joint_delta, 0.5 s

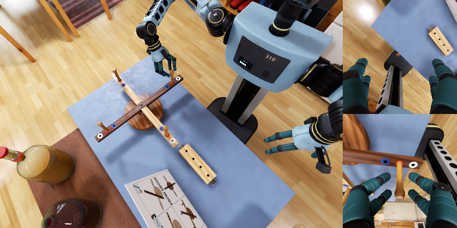R joints 62 112 -67 127 126 -75 -172, 299 -331 175, -2 50 -87, -100 -4 0, 31, tips 19 -24 131, 19 24 131, -19 24 131, -19 -24 131. L joints 118 66 -83 117 -63 113 4, 361 257 341, 0 0 -100, 60 -80 0, 112, tips 19 66 131, 19 -66 131, -19 -66 131, -19 66 131. Torso joints 654. Base. Camera 698 104 910, -28 -32 -90, -67 74 -5

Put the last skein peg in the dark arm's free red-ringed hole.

R572581595559601395557515t500493500i500508500m500507500r500493500 L500500500500501500500500 B500500500
